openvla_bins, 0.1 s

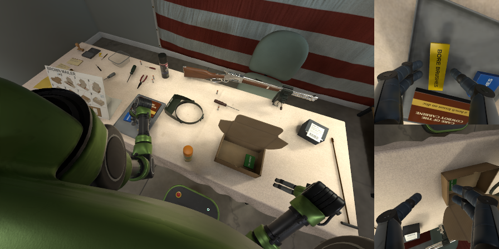R 441 286 658, -11 14 98, -88 -47 -3, 60, tips 0 -39 145, 12 38 147, -12 38 146. L -306 -9 991, 1 50 86, -98 -17 11, 53, tips 0 35 146, 12 -35 146, -12 -35 146. Base. Head 24 60. Camera 1627, 0 -50 -87

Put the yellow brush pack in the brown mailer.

128 128 128 128 128 128 121 128 128 128 128 128 128 128 128 128 128 128 128 128 128 128 108 128 128 128 128 128 128 128 128 128 128 128 128 128 128
